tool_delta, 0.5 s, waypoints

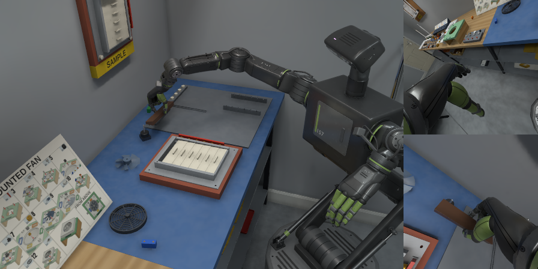R -211 834 1418, 12 99 -5, -91 13 40, 19, tips 15 22 124, 14 69 125, 7 44 66, -10 41 59, -21 38 54. L 365 744 723, 0 100 0, 89 0 46, 96, tips 15 12 123, 21 -106 124, 4 -106 125, -13 -107 122, -28 -104 102. Base. Camera 1744, -2 56 83, 100 3 0

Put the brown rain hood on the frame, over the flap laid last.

R646393503501499495485t502523494i503478493m500500500r500500499l501500500 L499500500 B500500500
